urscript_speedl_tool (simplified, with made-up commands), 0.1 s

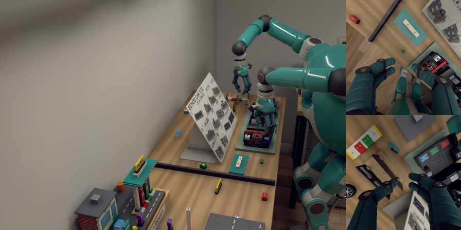R 335 760 1740, 10 99 -4, 64 -9 -77, 22, tips 0 -20 146, 12 19 147, -12 19 147. L 330 717 1234, 0 100 0, -36 0 93, 34, tips 0 26 145, 12 -25 146, -12 -25 147. Base. Camera 1688, -3 46 89, 100 6 0

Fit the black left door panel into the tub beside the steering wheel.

right: speedl(in_tool([0.087, -0.123, 0.004, 0.01, 0.02, -1.39]), a=5)
right: rq_move(211)
right: set_thumb([0.000, 0.000, 0.000])
right: set_index([0.000, 0.000, 0.000])
right: set_middle([0.000, 0.000, 0.000])
left: speedl(in_tool([0.000, 0.000, 0.000, 0.00, 0.00, 0.00]), a=5)
left: rq_move(185)
left: set_thumb([0.000, 0.000, 0.000])
left: set_index([0.000, 0.000, 0.000])
left: set_middle([0.000, 0.000, 0.000])
set_base([0.000, 0.000, 0.00])
